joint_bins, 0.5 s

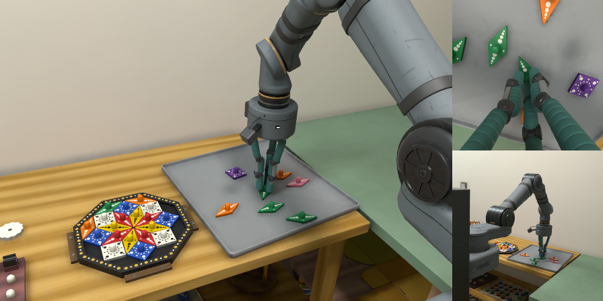R joints 8 -6 49 93 -11 45 4, 629 -32 28, 1 0 -100, 30 95 0, 11. Torso joints 762. Base. Camera -10 365 535, 79 -37 -49, -41 -91 3

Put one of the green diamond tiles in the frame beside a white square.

128 128 125 126 125 135 127 16 128 128 128 128
